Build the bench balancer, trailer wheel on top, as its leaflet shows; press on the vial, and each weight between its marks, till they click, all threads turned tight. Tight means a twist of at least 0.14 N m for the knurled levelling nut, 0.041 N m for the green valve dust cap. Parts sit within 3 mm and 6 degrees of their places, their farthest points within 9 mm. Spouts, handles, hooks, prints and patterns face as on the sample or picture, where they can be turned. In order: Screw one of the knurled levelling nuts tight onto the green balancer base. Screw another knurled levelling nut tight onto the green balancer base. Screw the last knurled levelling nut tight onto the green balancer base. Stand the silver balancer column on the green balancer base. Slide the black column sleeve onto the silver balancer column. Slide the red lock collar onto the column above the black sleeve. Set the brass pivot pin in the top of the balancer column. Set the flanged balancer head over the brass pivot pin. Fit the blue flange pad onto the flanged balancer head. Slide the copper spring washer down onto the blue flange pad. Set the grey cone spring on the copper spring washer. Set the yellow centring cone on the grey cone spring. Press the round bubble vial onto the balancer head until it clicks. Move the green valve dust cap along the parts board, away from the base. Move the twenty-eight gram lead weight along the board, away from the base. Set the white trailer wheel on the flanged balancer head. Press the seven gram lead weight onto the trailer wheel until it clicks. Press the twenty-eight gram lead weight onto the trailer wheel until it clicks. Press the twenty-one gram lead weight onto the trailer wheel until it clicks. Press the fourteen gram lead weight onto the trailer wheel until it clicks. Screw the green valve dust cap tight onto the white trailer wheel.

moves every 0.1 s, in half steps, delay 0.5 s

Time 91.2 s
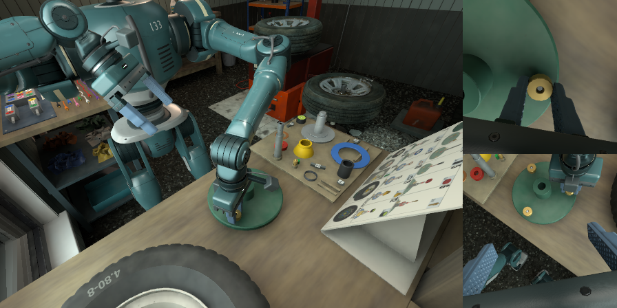C541 R458561358554584498495500400110e371526311 L496622333500600500438500421029e524546399

L502502500500568500500
L502502500500528500500
hold
hold
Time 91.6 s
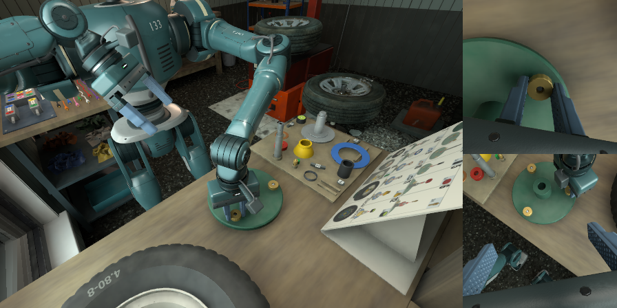C541 R458561358554584498495500400110e371526311 L496622333500600500400500491029e524545399

L502504500500500500510
hold
hold
hold
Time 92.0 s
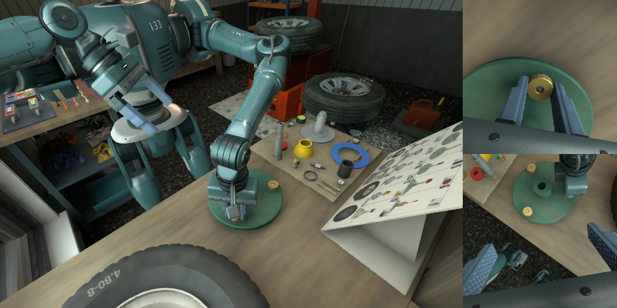C541 R458561358554584498495500400110e371526311 L496622333500600500402500522029e524546399

L498498500498492500500
L498498500500454500500
L500498500500412500500
L500500498500390500500
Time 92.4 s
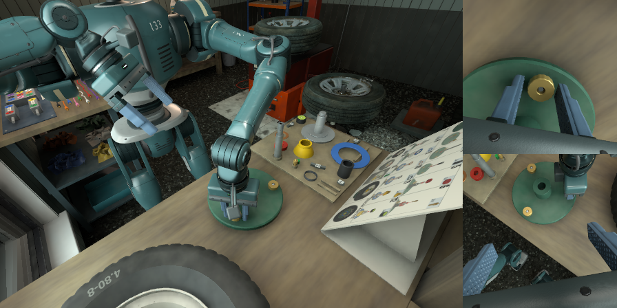C541 R458561358554584498495500400110e371526311 L496622333500600500403500522039e524546399

L500500500500386500500
L500500500500388500500
L500500500500386500500e500490500
L500500500500386500500
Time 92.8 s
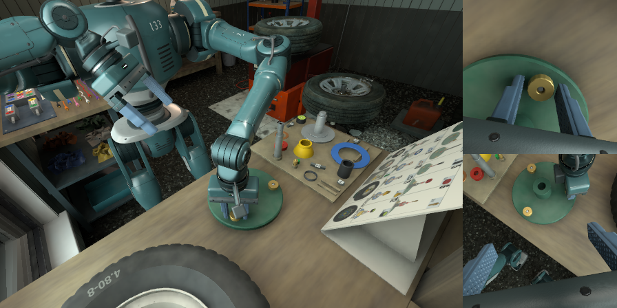C541 R458561358554584498495500400110e371526311 L496622333500600500400500501039e524546400

L500500500500386500500
L500500500500386500500
L500500500500386500500
L500500500500386500500
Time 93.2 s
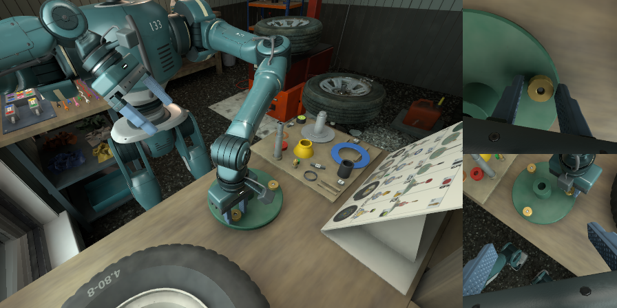C541 R458561358554584498495500400110e371526311 L496622333500600500438500422039e524545399

L500500500500386500500
L500500500500386500500
L500500500500384500500
L498500500500386500500
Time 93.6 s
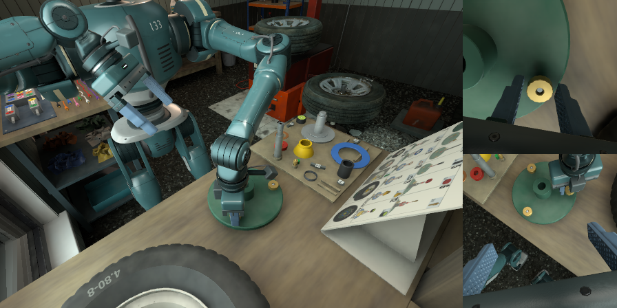C541 R458561358554584498495500400110e371526311 L496622333501600500504500400039e524545399

L500500500500386500500e500494500
L500500500500386500500
L500500500500386500500
L500500500500386500500
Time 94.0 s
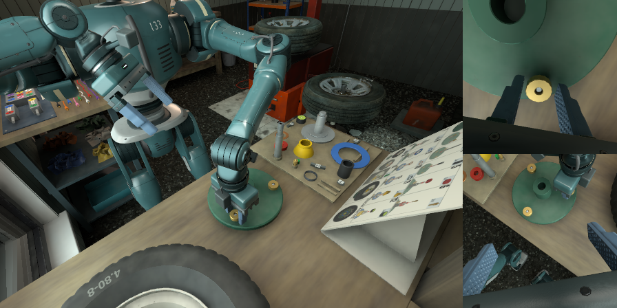C541 R458561358554584498495500400110e371526311 L496622333501600500582499443039e523545399

L500500500500386500500
L500500500500386500500
L500500500500386500500e497490496
L500500500500386500500
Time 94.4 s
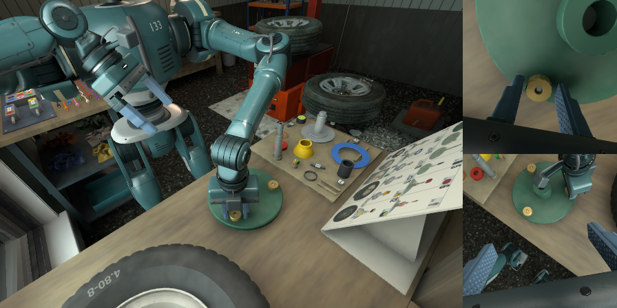C541 R458561358554584498495500400110e371526311 L496622333500600500598500521039e523544399

L500500500500394500500
L500502500500432500500
L500500500500472500500
hold
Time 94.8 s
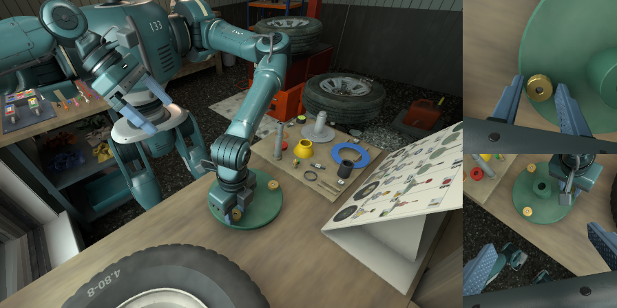C541 R458561358554584498495500400110e371526311 L496622333500600500561500579039e523544399

hold
L500500500500500500487
hold
hold
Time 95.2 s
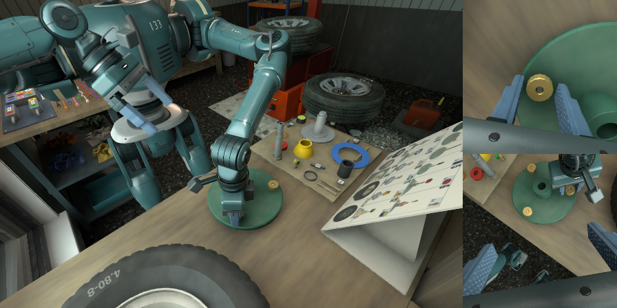C541 R458561358554584498495500400110e371526311 L496622333500600499504501600039e523543399

hold
L500500500500508500500
L500500500500546500500
L500500500500586500500
L500500500500608500500
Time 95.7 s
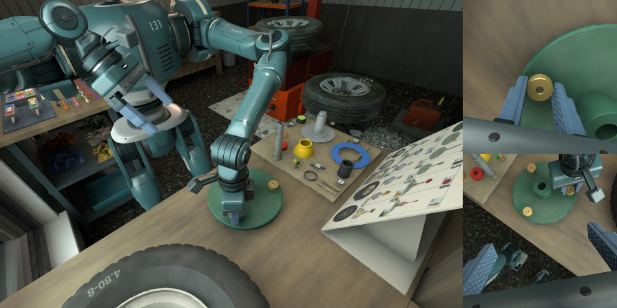C541 R458561358554584498495500400110e371526311 L496622333500600499503501600030e523543399

L500500500500614500500
L500500500500614500500
L500500502500616500500
L500500502500614500500
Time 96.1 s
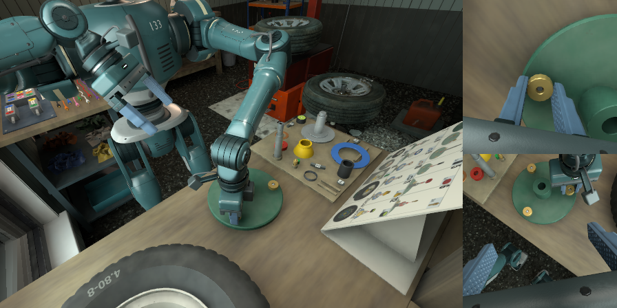C541 R458561358554584498495500400110e371526311 L496622333500600500534500594030e523543399

L500500502500614500500
L500500502500612500500
L502500502500614500500
L502500502500614500500
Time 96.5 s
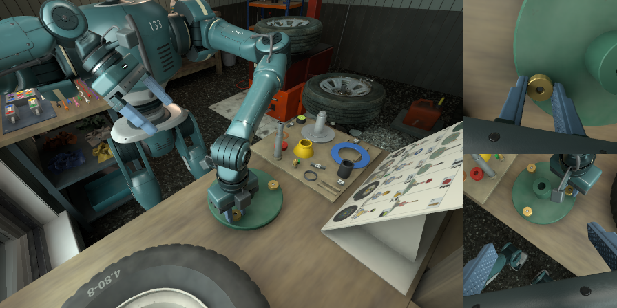C541 R458561358554584498495500400110e371526311 L496622333500600500592500540030e523544399

L502500502500616500500
L502500502500614500500
L502500502500614500500
L502500502500614500500
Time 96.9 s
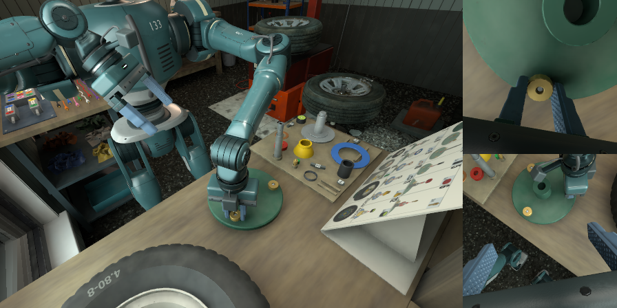C541 R458561358554584498495500400110e371526311 L496622333500600500592500461030e523545399

L502500502500614498500
L502500500500614498500e500496500
L502500500500614500500
L502500500500614500500
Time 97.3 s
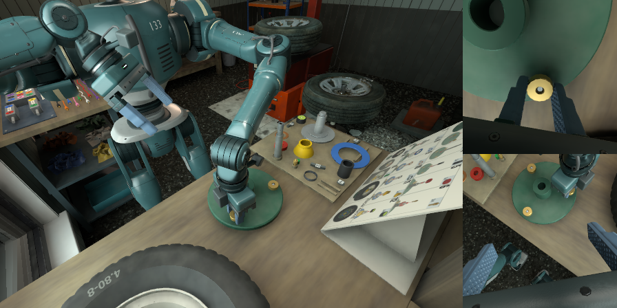C541 R458561358554584498495500400110e371526311 L495622333500600500534500406030e524546399

L502500500500614500500
L502500500500614500500
L502500500500614500500
L502500500500614500500
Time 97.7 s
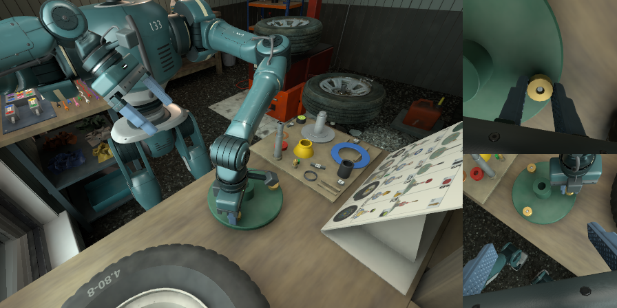C541 R458561358554584498495500400110e371526311 L495622333500600500455500411030e523546399

L502500500498608500500
L502500500498570500500
hold
L502500500500504500500
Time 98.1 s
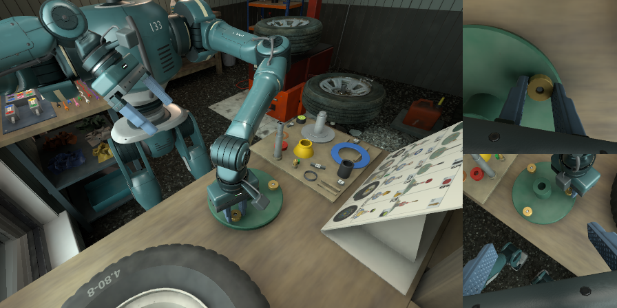C541 R458561358554584498495500400110e371526311 L496622333500600500408500462030e524546399

hold
hold
L502500500500500500510
hold
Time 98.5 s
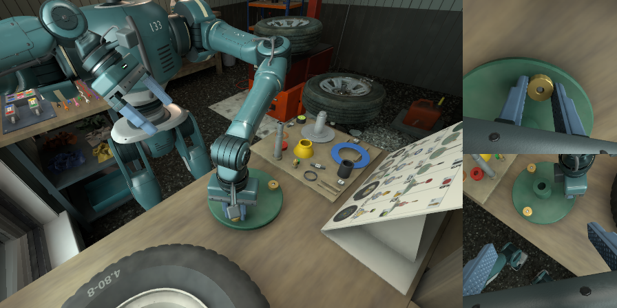C541 R458561358554584498495500400110e371526311 L496622333500600499403500522030e524546400

hold
hold
L498500500500492500500
L498500500500454500500e497492496
L498500500500412500500
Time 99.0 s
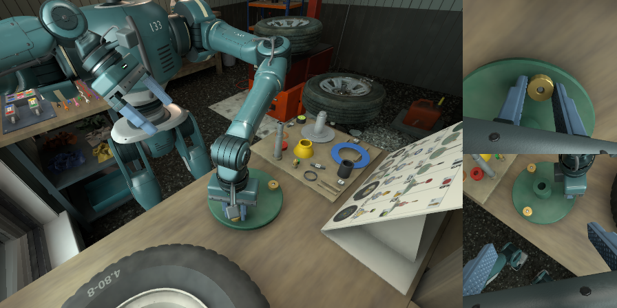C541 R458561358554584498495500400110e371526311 L496622333501600499403501523039e524546400

L500500498500390500500
L500502500500386500500
L500500500500386500500
L500500500500386500500
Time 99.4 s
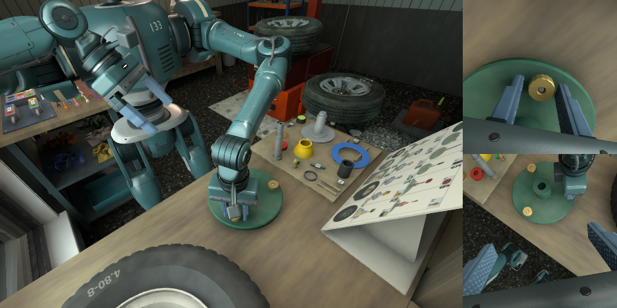C541 R458561358554584498495500400110e371526311 L496622333500600500402501518040e524546400

L500500500500386500500
L500500500500388502500
L500500500500386502500e500496498
L502500500500386500500
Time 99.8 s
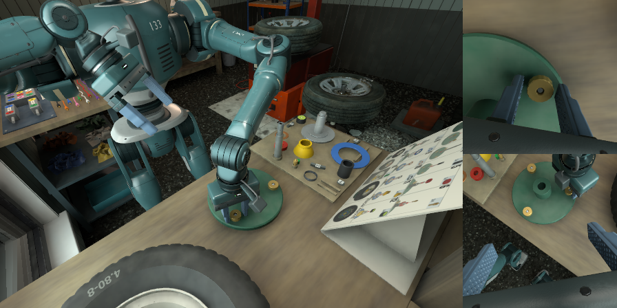C541 R458561358554584498495500400110e371526311 L496622333501600499417500444040e524546399

L500500500500386500500
L498498500500386500500
L500500500500386500500
L500500500500386500500
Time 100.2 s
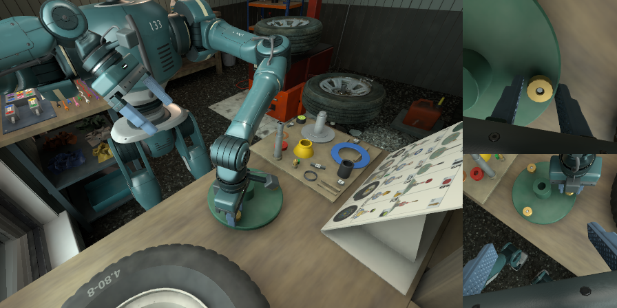C541 R458561358554584498495500400110e371526311 L496622333500600500483500401040e524546399

L500500500500386500500
L500500500500386500500e497490496
L500500500500386500500
L500500500500386500500
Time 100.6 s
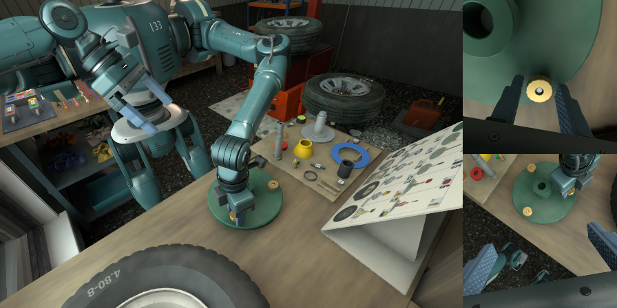C541 R458561358554584498495500400110e371526311 L496622333500600500552500415040e524545399

L500500500500386500500
L500500500500386500500
L500500500500386500500
L500500500500386500500
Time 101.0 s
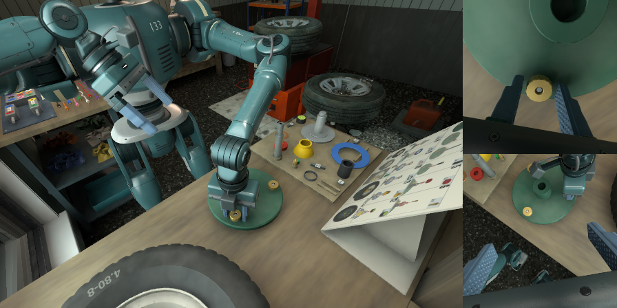C541 R458561358554584498495500400110e371526311 L496622333500600500599500489040e523544399

L500500500500386500500
L500500500500394500500
L500500500500432500500
L500500500500474500500
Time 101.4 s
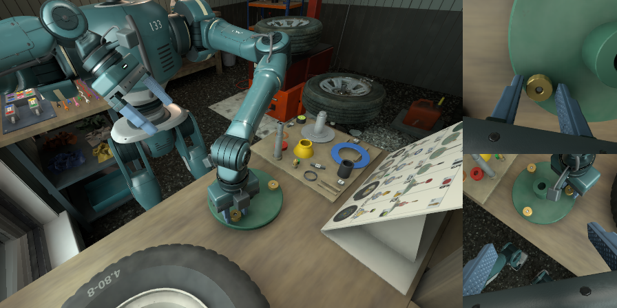C541 R458561358554584498495500400110e371526311 L496622333500600500576500565040e523544399

hold
hold
L500500500500500500486
hold
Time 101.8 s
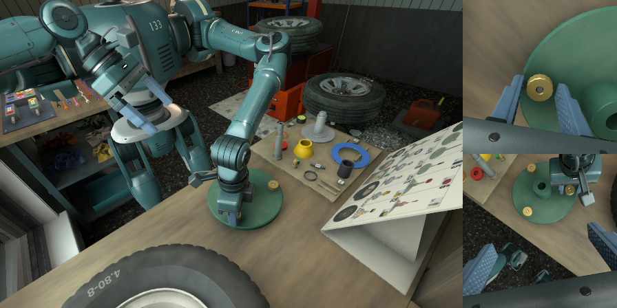C541 R458561358554584498495500400110e371526311 L496622333501600499509500600040e523544399

hold
hold
L500500500500508500500
L500500500500546500500
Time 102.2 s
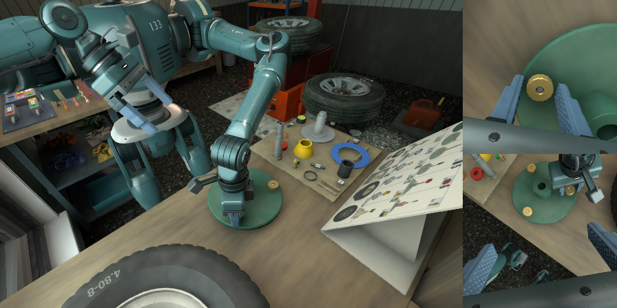C541 R458561358554584498495500400110e371526311 L496622333501600499504501600039e523544399

L500500500500586500500
L500500500500608500500
L500500500500614500500
L500500502500616500500
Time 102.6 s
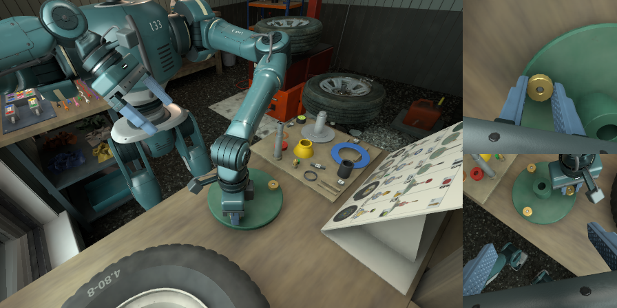C541 R458561358554584498495500400110e371526311 L496622333501600499506501600029e523544399

L500500502500614500500
L500500502500614500500
L500500502500614500500e500494500
L500500502500616500500
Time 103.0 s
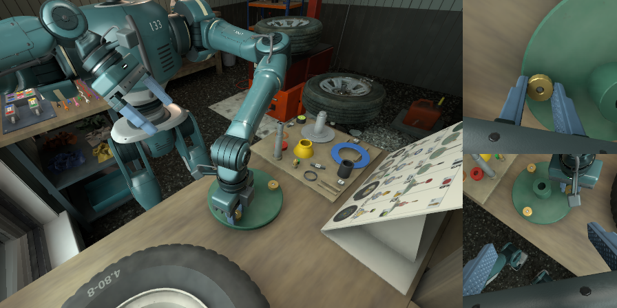C541 R458561358554584498495500400110e371526311 L496622333500600499568500573029e523544399

L502500502500614500500
L502500502500614500500
L502500502500614498500
L502500502500614498500
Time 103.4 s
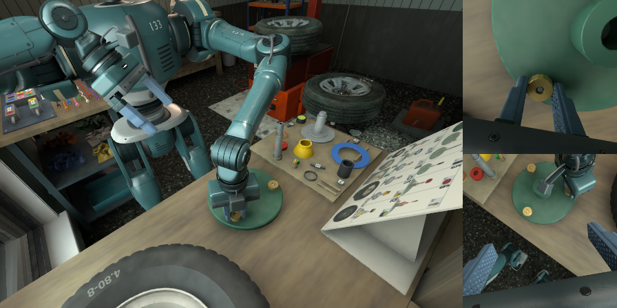C541 R458561358554584498495500400110e371526311 L496622333500600499600500500029e523545399

L502500502500614500500
L502500502500614500500
L502500502500616498500
L502500502500614498500
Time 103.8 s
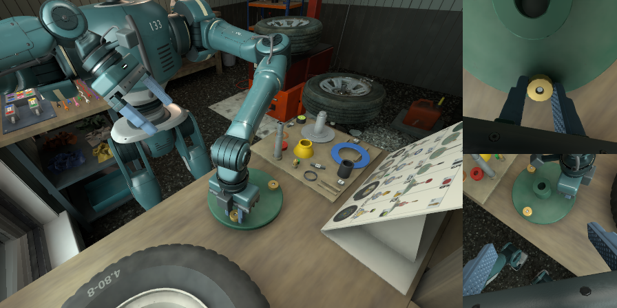C541 R458561358554584498495500400110e371526311 L495622333500600500576500435029e523545399

L502500500500614500500
L502500500500614500500
L502500500500614500500
L502500500500614500500
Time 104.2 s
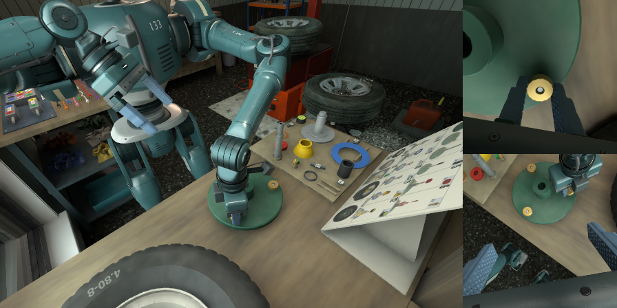C541 R458561358554584498495500400110e371526311 L495622333500600500494500400029e523546399

L502500500500614500500
L502500500500612500500
L502500500498606500500
L502500500498570500500
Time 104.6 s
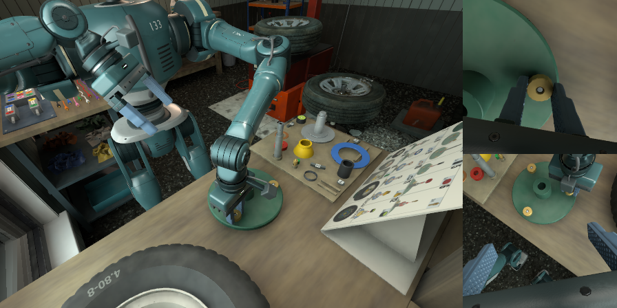C541 R458561358554584498495500400110e371526311 L496622333500600500423500436029e524546399

L502500500500528500500
hold
hold
L502500500500498500510
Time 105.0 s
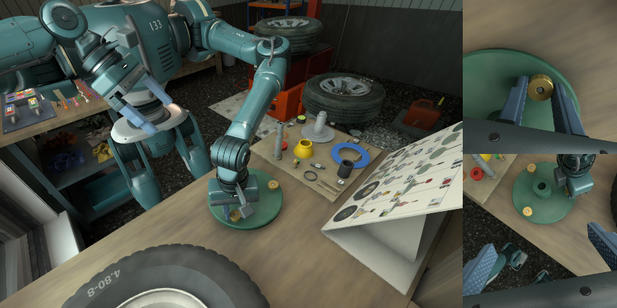C541 R458561358554584498495500400110e371526311 L496622333500600500400500502029e524546400

hold
hold
hold
L498500498500492500500
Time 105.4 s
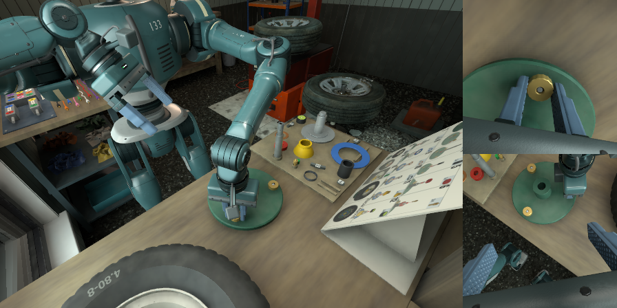C541 R458561358554584498495500400110e371526311 L496622333500600500403500523029e524547400

L498500498500456500500e497492496
L498500500500416500500
L500500500500394500500
L500500500500388500500
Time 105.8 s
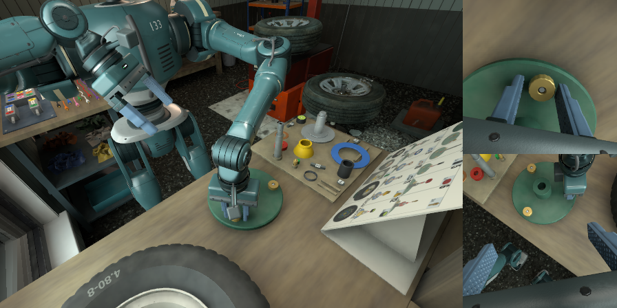C541 R458561358554584498495500400110e371526311 L496622333500600500403500523039e524547400

L500500500500388500500
L500500500500388500500
L500500500500388500500
L500500500500390500500
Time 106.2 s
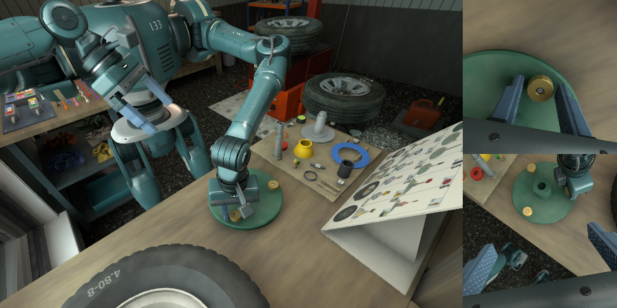C541 R458561358554584498495500400110e371526311 L496623333500600500401500483039e523546399

L500500502500388500500
L500500502500388500500e500494498
L500500500500388500500
L500498498500388500500
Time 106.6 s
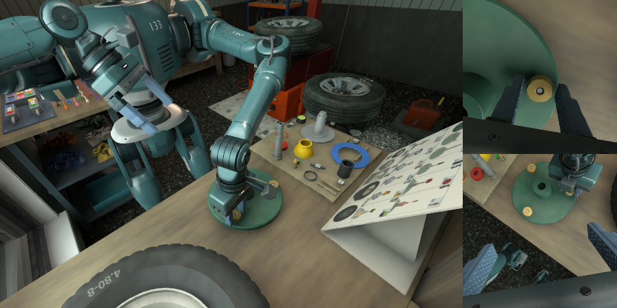C541 R458561358554584498495500400110e371526311 L496623333500600500452500412039e523546399

L500500500500386500500
L500500500500388500500
L500500500500388500500
L500500500500388500500
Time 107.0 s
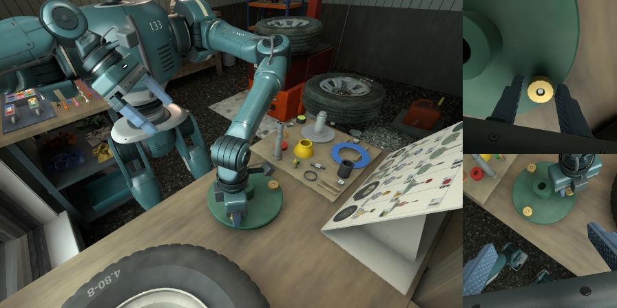C541 R458561358554584498495500400110e371526311 L496623333501600500529499404039e523545399

L500500500500390500500
L500500500500388500500e497492496
L500500500500388500500
L500500500500388500500
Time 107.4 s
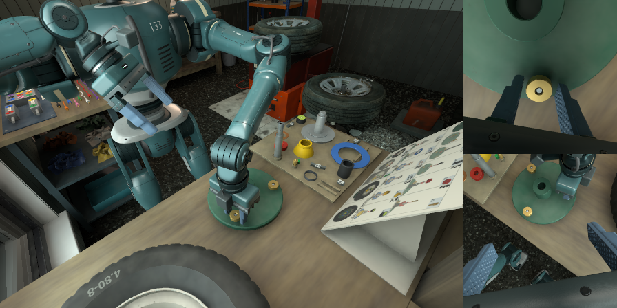C541 R458561358554584498495500400110e371526311 L496622333501600500589499455039e523545399

L500502500500388500500
L500500500500388500500
L500500500500388500500
L500500500500388500500
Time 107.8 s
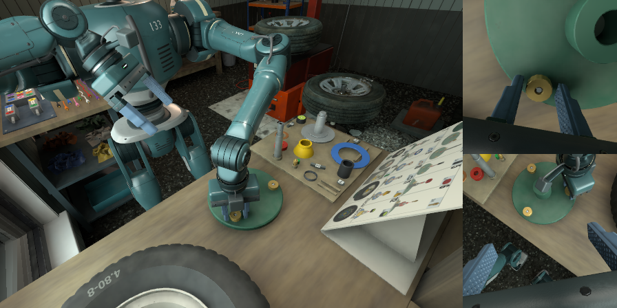C541 R458561358554584498495500400110e371526311 L496622333501600500594499533039e523544399

L500500500500388500500
L500500500500396500500
L500500500500432500500
Le497490496
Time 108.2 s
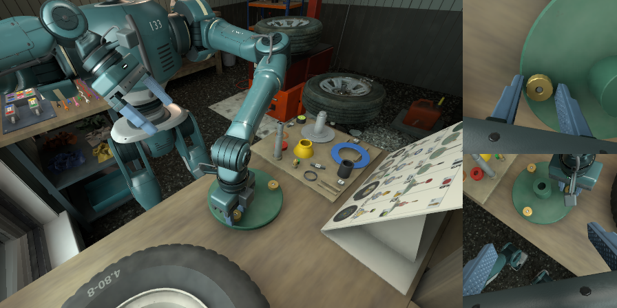C541 R458561358554584498495500400110e371526311 L496623333500600500551500586039e523544399

L500500500500496500500
L500498500
hold
L500500500500500500482
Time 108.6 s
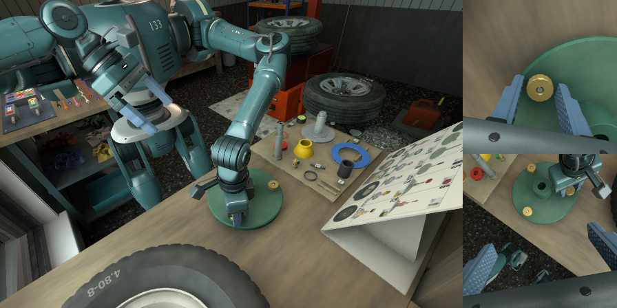C541 R458561358554584498495500400110e371526311 L496623333500600500479500598039e523544399

hold
hold
hold
L500500500500508500500
L500500500500546500500
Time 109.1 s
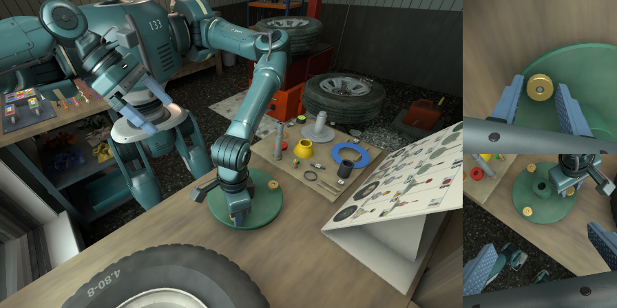C541 R458561358554584498495500400110e371526311 L496622333500600500474500597039e523543399

L500500500500588500500
L500500500500608500500
L500500500500612500500
L500500500500614500500
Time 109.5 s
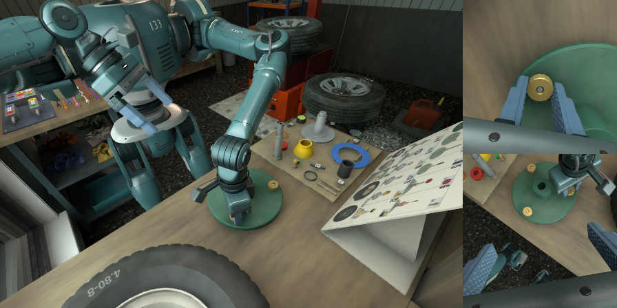C541 R458561358554584498495500400110e371526311 L496623333500600500474500597029e523543399

L500500500500614500500
L500500502500614500500
L500500502500614500500
L500500502500614500500
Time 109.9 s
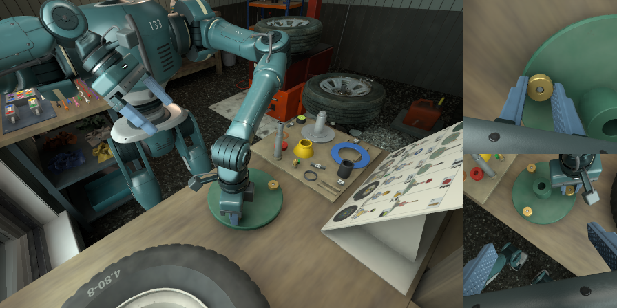C541 R458561358554584498495500400110e371526311 L496623333500600500534500594029e523544399

L500500502500614500500
L500500502500614500500
L502500502500614500500
L502500502500614500500
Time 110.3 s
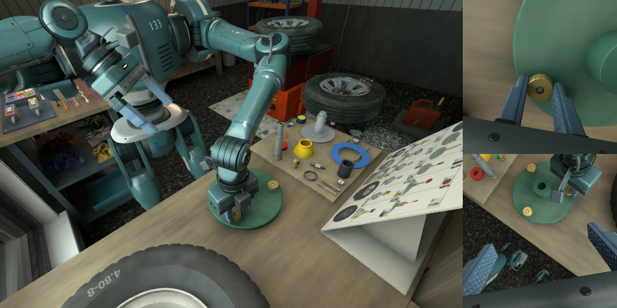C541 R458561358554584498495500400110e371526311 L496623333500600500592500540029e523545399

L502500502500614500500
L502500502500616500500
L502500502500614500500
L502500502500614500500
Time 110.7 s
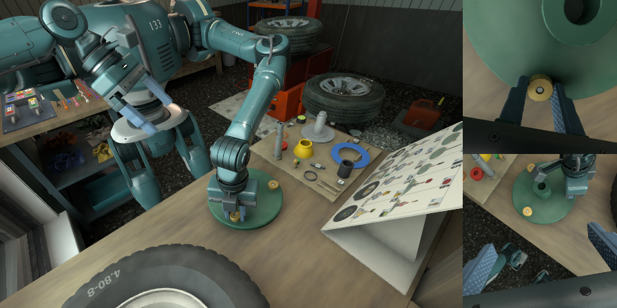C541 R458561358554584498495500400110e371526311 L496623333500600500595500470029e523545399

L504500501500614500500
L502500500500616500500
L500500500500616500500
L498500502500618500500
